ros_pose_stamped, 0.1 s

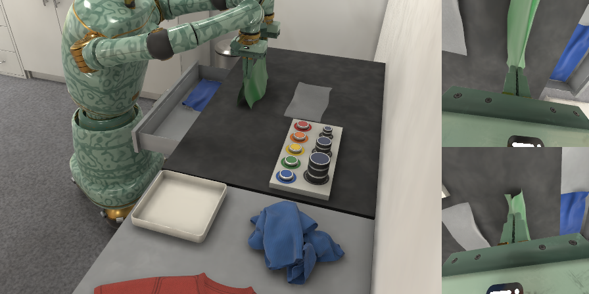R 686 -100 898, 0 -1 -100, -100 2 0, 2. L 690 78 899, 1 0 -100, -100 1 -1, 2. Base. Camera 1024 -1312 1553, -27 75 -61, 94 34 0
right_pose: {position: {x: 0.6863, y: -0.0998, z: 0.8982}, orientation: {x: 0.700, y: -0.714, z: 0.002, w: 0.004}}
right_gripper: {position: 0.0018}
left_pose: {position: {x: 0.6902, y: 0.0783, z: 0.8985}, orientation: {x: -0.702, y: 0.712, z: -0.001, w: 0.003}}
left_gripper: {position: 0.0018}
base: {forward: 0.0000, left: 0.0000, turn_left: 0.000}

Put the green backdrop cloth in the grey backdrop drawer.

right_pose: {position: {x: 0.6758, y: -0.0997, z: 0.9139}, orientation: {x: 0.703, y: -0.711, z: 0.002, w: 0.005}}
right_gripper: {position: 0.0000}
left_pose: {position: {x: 0.6777, y: 0.0782, z: 0.9144}, orientation: {x: -0.705, y: 0.709, z: 0.001, w: 0.003}}
left_gripper: {position: 0.0000}
base: {forward: 0.0001, left: -0.0001, turn_left: 0.000}
